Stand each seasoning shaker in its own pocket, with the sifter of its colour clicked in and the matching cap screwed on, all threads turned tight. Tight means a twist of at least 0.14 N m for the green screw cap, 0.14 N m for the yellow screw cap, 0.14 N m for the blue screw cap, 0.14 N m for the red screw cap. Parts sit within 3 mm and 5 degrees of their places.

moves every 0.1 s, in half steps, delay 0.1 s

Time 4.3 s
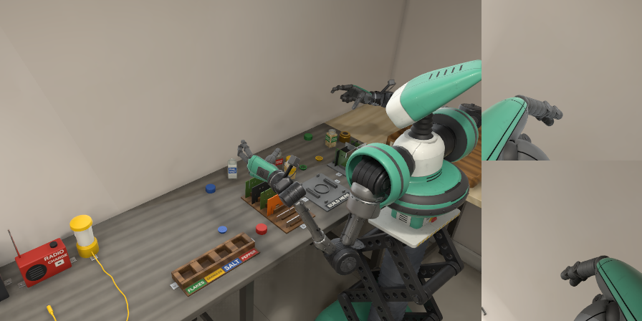C534 R604693659425509435437462567096t515488623i523606624m506606625r490540566l479539560e728704632 L510682540506498600598518494096t515512623i523394624m506394625r490460566l479461560e577760492

B475536503
B478531503
B483524503
B489516502
hold
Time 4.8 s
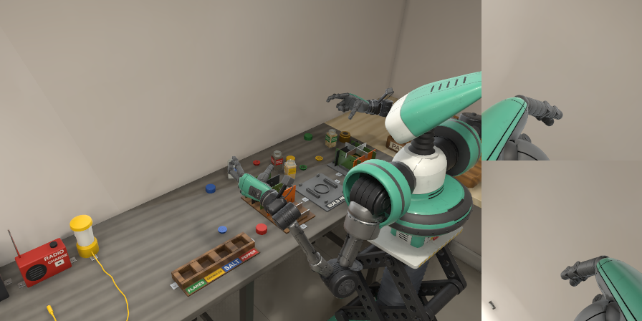C534 R596693639426510434436462567096t515488623i523606624m506606625r490540566l479539560e721704616 L504682519505498600598518495096t515512623i523394624m506394625r490460566l479461560e572760474

hold
hold
hold
hold
hold
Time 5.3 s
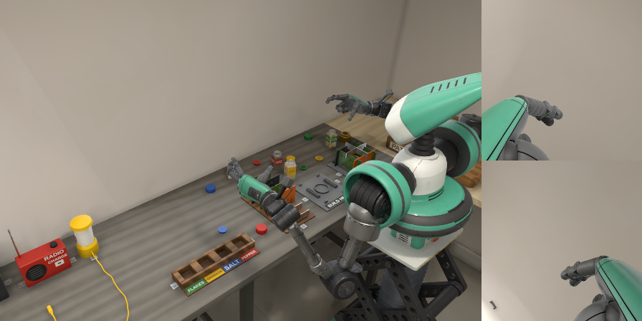C534 R597694640426509434436462567096t515488623i523606624m506606625r490540566l479539560e721704616 L505682520505498600598519495096t515512623i523394624m506394625r490460566l479461560e572760474

hold
hold
hold
R501500503
R498496511502504501500
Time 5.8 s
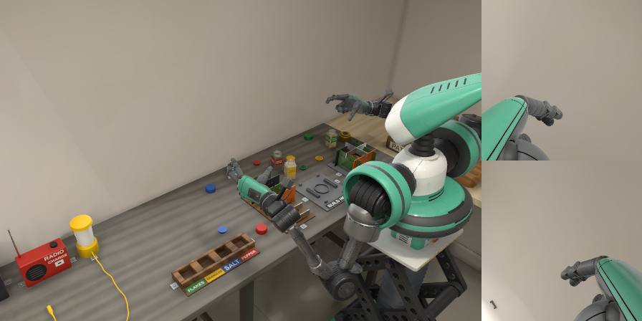C534 R596693639426509434436462567096t515488623i523606624m506606625r490540566l479539560e721704616 L504682520505498600598518495096t515512623i523394624m506394625r490460566l479461560e572760474

R496490530505514503500
R492484554507524507500
R492480582512536507500e489504507
R495478607515546507500e488502509
R501480625515554502500e484504511
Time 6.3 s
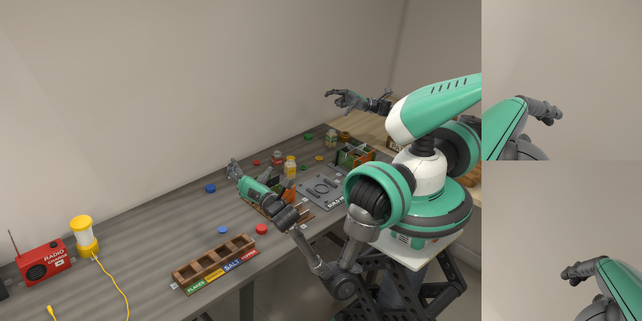C534 R595691650416509447449456574096t515488623i523606624m506606625r490540566l479539560e720705617 L504682520505498600598518495096t515512623i523394624m506394625r490460566l479461560e572760474

R507488641514560497500e478510512
R516494653512564488500e475510513
R526506659508566479500e470508514
R535524656503564472500e469508516
R544542642496558460500e466510517
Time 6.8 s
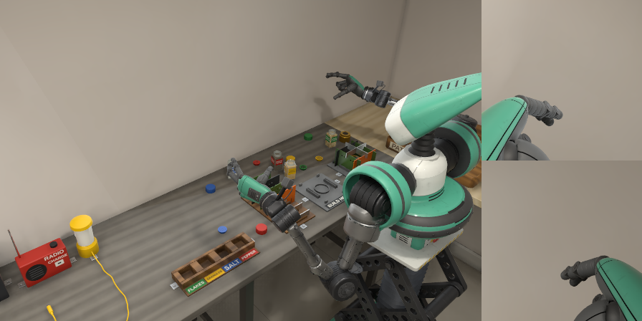C534 R599689693402520503492448585096t515488623i523606624m506606625r490540566l479539560e713706621 L504682520505498600598518495096t515512623i523394624m506394625r490460566l479461560e572760474

R547556623488548450500e464508516
R544568596482536445500e462506516
R539576566477522441500e462502516
R534578537472508443500e463496517
R526572511470494446500e464496516
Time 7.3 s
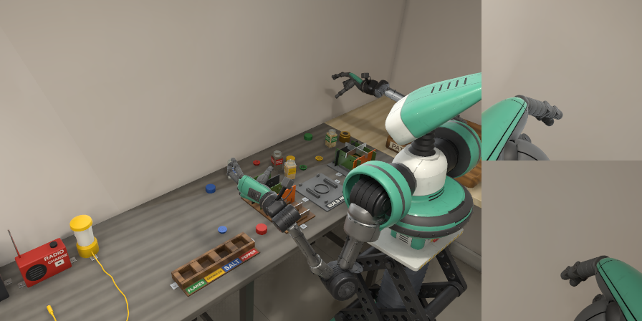C534 R611707719426562526500461592096t515488623i523606624m506606625r490540566l479539560e704707625 L504682520505498600598518495096t515512623i523394624m506394625r490460566l479461560e572760474

R519560488471480452500e466494514
R511550471474472458500
R506536464476468466500
R503526462481466474500
R500514462484468481500
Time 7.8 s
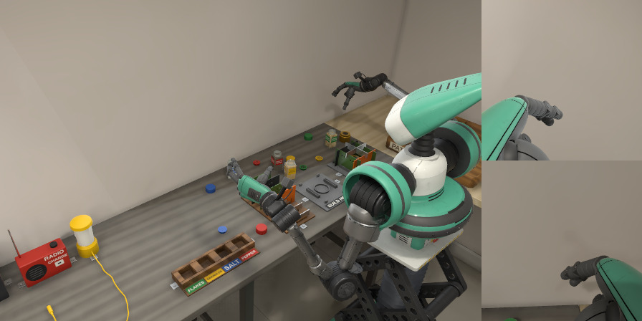C534 R615721715450587499474487596096t515488623i523606624m506606625r490540566l479539560e697706628 L504682520505498600598519495096t515512623i523394624m506394625r490460566l479461560e572760474

R501508468488474485500
R500504477491480492500
R501502487495488497500
R500498496
hold
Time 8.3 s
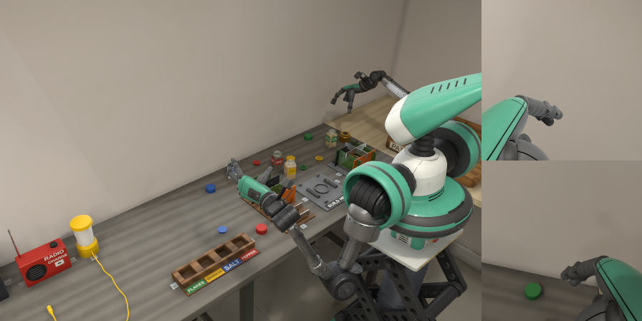C534 R615724707462591480454500589096t515488623i523606624m506606625r490540566l479539560e693704629 L504682520505498600598518495096t515512623i523394624m506394625r490460566l479461560e572760474

hold
hold
R500512500t500503501i500494501m500497500
R500526500t500509501i500488501m500491500
R501546498t500512501i500486501m500488500
R501562498t500511500i501488500m500488500
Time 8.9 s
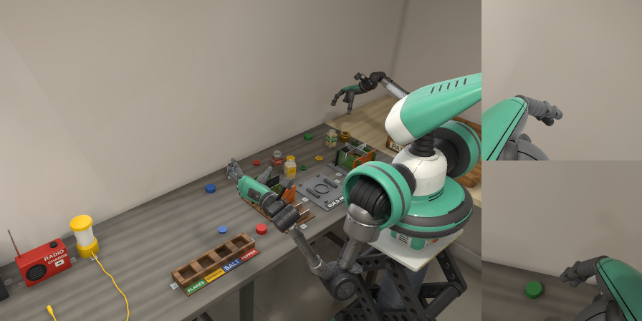C534 R615726707462590480454500589094t515491624i523599625m506602625r490540566l479539560e694705629 L504682520505498600598518495096t515512623i523394624m506394625r490460566l479461560e572760474

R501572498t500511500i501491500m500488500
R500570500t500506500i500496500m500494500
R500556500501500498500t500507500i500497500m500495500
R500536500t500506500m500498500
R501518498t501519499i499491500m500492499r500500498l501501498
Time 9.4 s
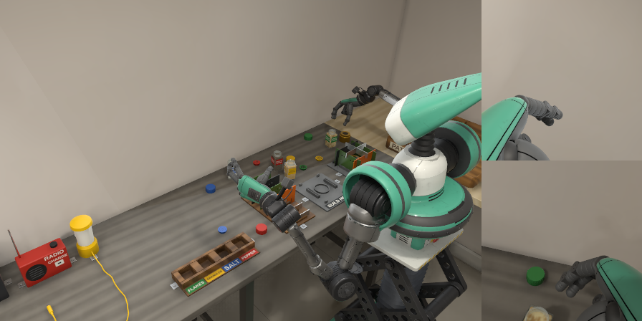C534 R615742707463591480454500589065t515507624i524585626m506587625r490540566l479539560e695711627 L504682520505498600598518495096t515512623i523394624m506394625r490460566l479461560e572760474

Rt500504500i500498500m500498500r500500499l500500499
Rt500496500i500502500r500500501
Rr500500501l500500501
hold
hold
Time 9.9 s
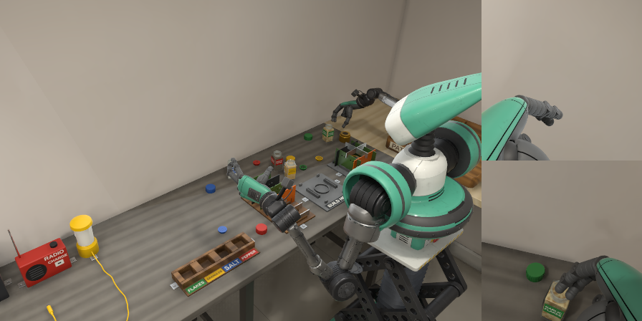C534 R615744706463591481454500589058t515511624i524584626m506584625r490540566l479539559e695712627 L504682520505498600598518495096t515512623i523394624m506394625r490460566l479461560e572760474

R498498511
R495496523500504500500
R492500532500506500500
R493506538500508500500
R495510535500506500500
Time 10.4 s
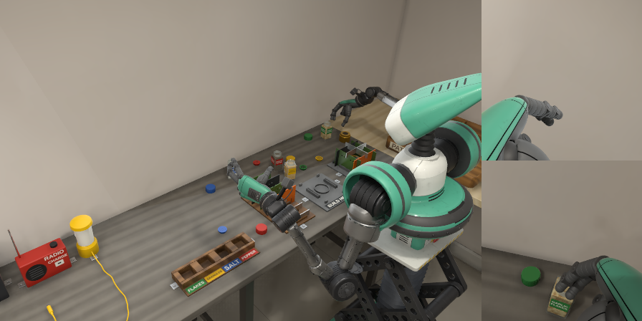C534 R615744710463591481456500590059t515510624i524584626m506584625r490540566l479539560e691711628 L504682520505498600598518495096t515512623i523394624m506394625r490460566l479461560e572760474

R497510524500506500500
R497506512
hold
hold
hold
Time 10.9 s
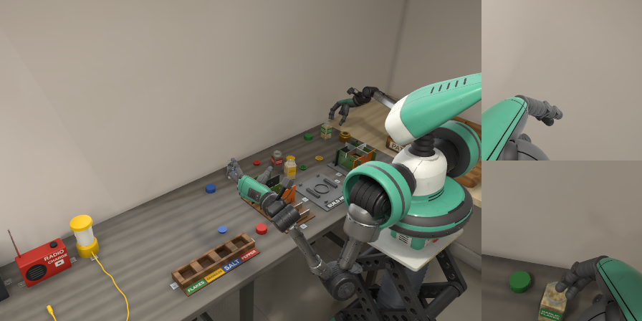C534 R614746716462591483459500591059t515510624i524584626m506584625r490540566l479539560e685711629 L504682520505498600598518495096t515512623i523394624m506394625r490460566l479461560e572760474

hold
R500494500501508503500
R500488500500520504500
R501480498499536506500
R499472497498548508500e541492495
R498464496498558511500
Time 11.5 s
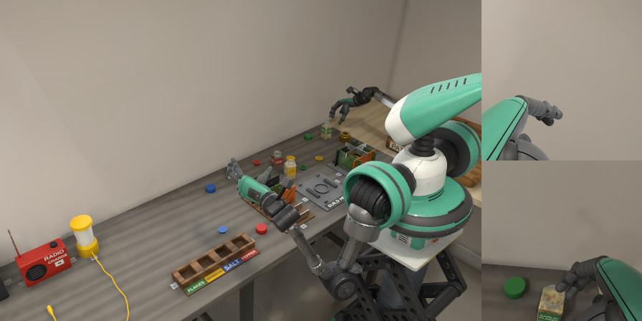C534 R613743716456589490476500597059t515510624i524584626m506584625r490540566l479539560e691711628 L504682520505498600598518495096t515512623i523394624m506394625r490460566l479461560e572760474

R496460495499566513500
R496458495502570515500
R496458495503570514500
R495462497504564512500
R493466496504556512500
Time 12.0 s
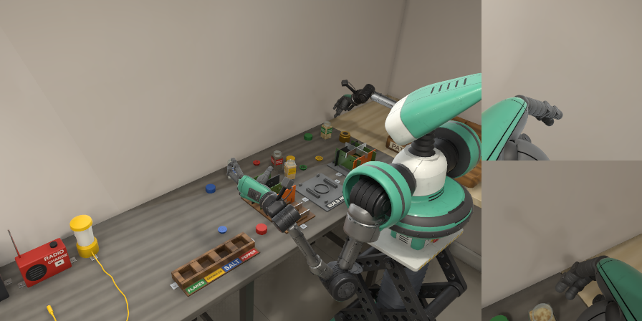C534 R612733716448583519533499594060t515510624i524584626m506584625r490540566l479539560e693710628 L504682520505498600598519495096t515512623i523394624m506394625r490460566l479461560e572760474

R495474497504544509500
R497482498501530506500
R498492499
R500498500500504500500
hold
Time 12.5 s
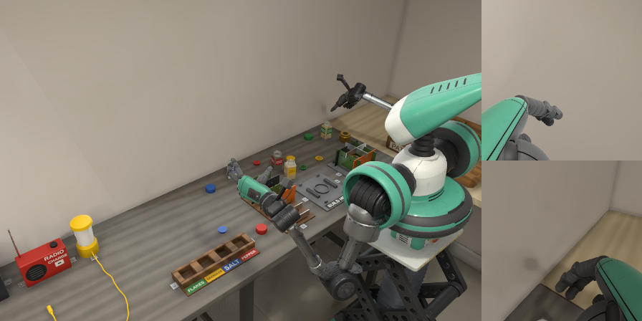C534 R611728716450579535558500582060t515510624i524584626m506584625r490540566l479539560e688710629 L504682520505498600598518495096t515512623i523394624m506394625r490460566l479461560e572760474

hold
L500500500
R497512501e489526498 L499510502e503508495
R497530501e480564495 L499528502e504524490
R497552501498500499500e474594493 L499546502498500499500e504540490
R499558502e473602490 L497554501e506548494
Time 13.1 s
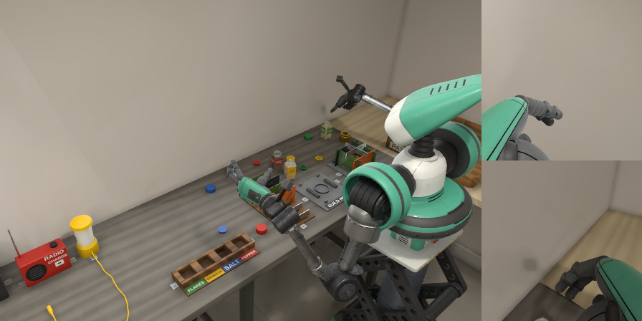C534 R611732716451580535558500582060t515510624i524584626m506584625r490540566l479539560e685721628 L504686520505498600598518495096t515512623i523394624m506394625r490460566l479461560e573764472

R499552502e475596491 L499550502e507546497
R500544500e476586493 L500544500e504544498
R501536498e474582493 L501538498e499542497
R501528498e469580493 L502532497502500501500e494540494
R500512500502500501500e464572494 L502518497e486534492
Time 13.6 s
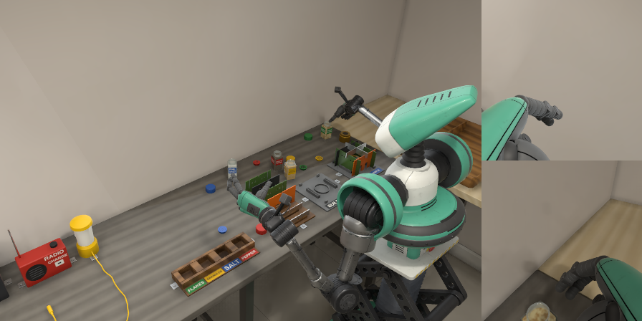C534 R611744716451580535558500582060t515510624i524584626m506584625r490540566l479539560e680740626 L504697520505499600598518495096t515512623i523394624m506394625r490460566l479461560e574774472

R500500500e469544493 L502504497e488516493
hold
hold
hold
hold
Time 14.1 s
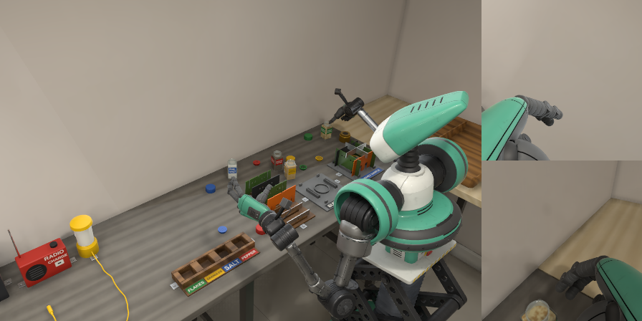C534 R611745716451579535558500582060t515510624i524584626m506584625r490540566l479539560e674750625 L504699519505498600598519495096t515512623i523394624m506394625r490460566l479461560e572778471

R500504500501508503500
R499506497502516504500
R498510496504528505500
R498514496506538506500
R496516495506544506500
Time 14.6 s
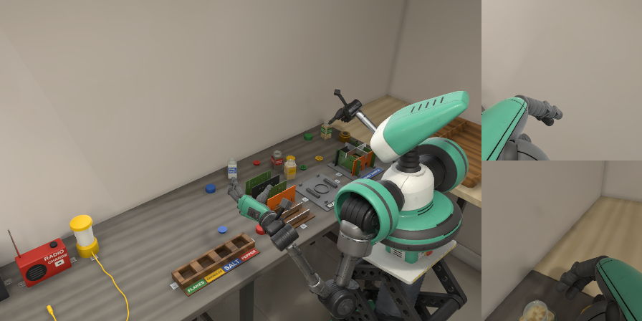C534 R611746716453578542566500575060t515510624i524584626m506584625r490540566l479539560e672751624 L504699519505498600598518495096t515512623i523394624m506394625r490460566l479461560e572778471

R498514496507544504500
R498510496507536504500
R499508497505524503500
R500504500502512501500
hold
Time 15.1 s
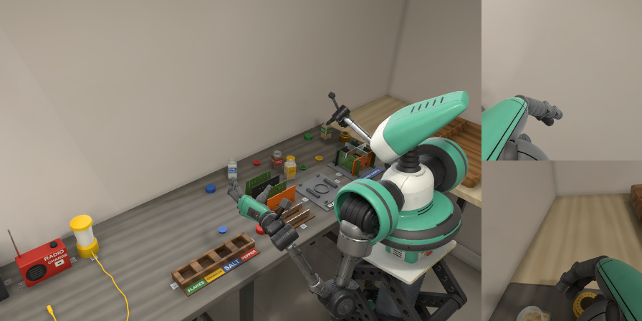C534 R611749716466573560587500549060t515510624i524584626m506584625r490540566l479539560e663752623 L504699519505498600598518495096t515512623i523394624m506394625r490460566l479461560e572778471

R500500500
hold
R500502500
R497506505498500499500
R494514510497500498500
R490524520495498497500
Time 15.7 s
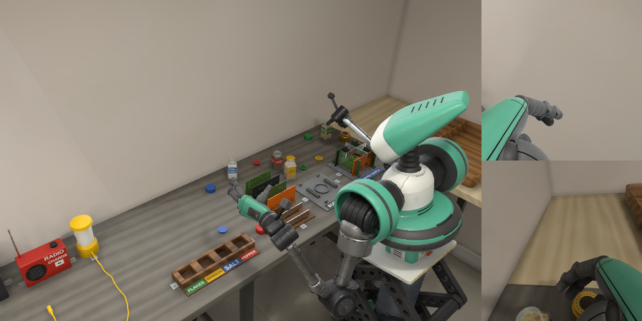C534 R611750716467574559588500548060t515510624i524584626m506584625r490540566l479539560e662751623 L504699519505498600598518495096t515512623i523394624m506394625r490460566l479461560e572778471

R486536527493498496500
R484544530
R483546527
R487540525
R487532520500500500500
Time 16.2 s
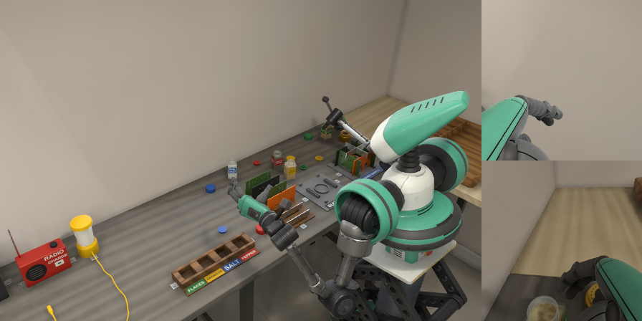C534 R607761723468577556587500549060t515510624i524584626m506584625r490540566l479539560e656748624 L504700520505498600598518495096t515512623i523394624m506394625r490460566l479461560e572778471

R492522514
R495512509
hold
hold
hold
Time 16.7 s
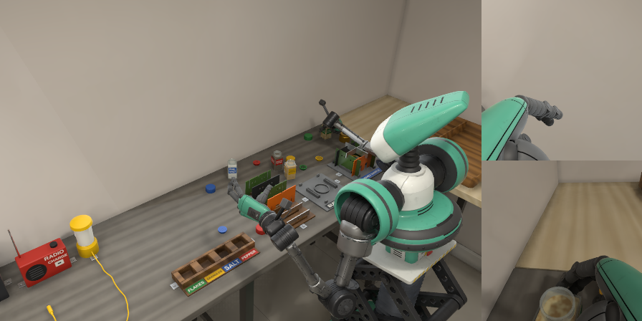C534 R605765726468577556587500549060t515510624i524584626m506584625r490540566l479539560e654747624 L504699519505498600598518495096t515512623i523394624m506394625r490460566l479461560e572778471

Rt500506500i500496500m500495500
hold
R502500501500498500500t500506500i500495500m500495500
Rt500504500i500495500m500495500
Rt500504500i500495500m500495500
Rt500499500i500495500m500495500
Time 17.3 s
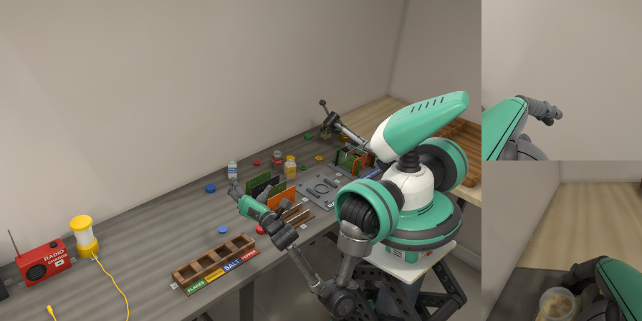C534 R606765726468577556587500550045t515517624i524577626m506576625r490540566l479539560e655747624 L504700519505498600598518495096t515512623i523394624m506394625r490460566l479461560e572778471

Ri500494500m500495500
Ri500494500m500495500
Ri500494500m500501500
R499498497t500505499i500497499m500498499
R498490496t501518497i499494498m500493497r500500498l500500498
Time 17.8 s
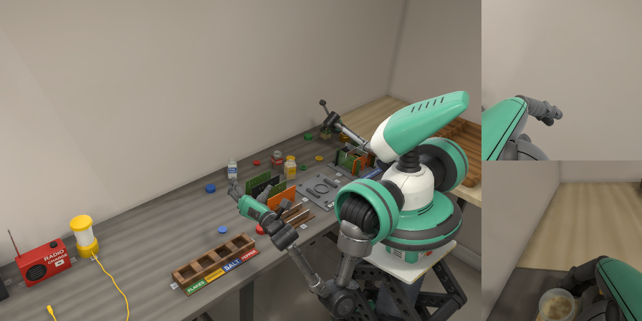C534 R606765726468577556587500550043t515514624i524571626m506573625r490540566l479539560e655747624 L504699520505498600598518495096t515512623i523394624m506394625r490460566l479461560e572778471

R496480491500498500500t502528494i499489497m500487496r500500497
R491466473500490500500t503529493i498486496m500487496r500500497l501500497e518508502
R484460450500482500500t503529493i498485496m500486496r500500497e530518497
R473460425498472499500i498484496r500500497l501501498e538532488
R464466402498464499500r500500497l501500498e539540482
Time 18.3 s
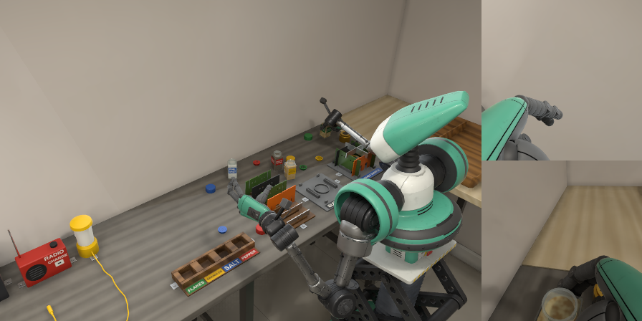C534 R602757716462577551580500560038t515517624i523571625m507571625r490540562l479539556e660751623 L504699520505498600598518495096t515512623i523394624m506394625r490460566l479461560e572778471

R459476388498460499500i499485496m499486495r500500497l500500498e541542479
R455480383498458499500e538536476
R456484381498456499500r500501497l500500498e531532477
R454486380498456499500e525528478
R454488380498456499500e520524479
